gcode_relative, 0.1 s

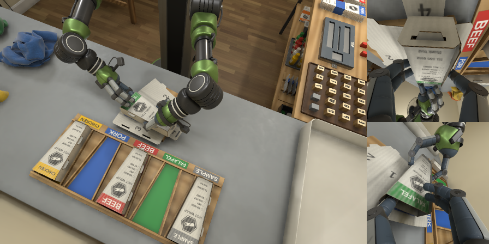R 517 241 97, 13 95 -29, 62 15 77, 43, tips 0 -61 145, 12 0 140, -12 0 141. L 498 329 75, -2 -56 -83, 100 -4 0, 61, tips 0 42 145, 12 -36 146, -12 -36 147. Base. Camera 722 564 676, -40 -21 -89, -59 80 7

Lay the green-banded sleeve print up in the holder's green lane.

T1 G91 G1 X0.2 Y-11.8 Z7.3 A0.0 B0.0 C0.0 S44.3
T2 G91 G1 X0.1 Y0.5 Z6.8 A0.0 B0.0 C0.0 S45.9
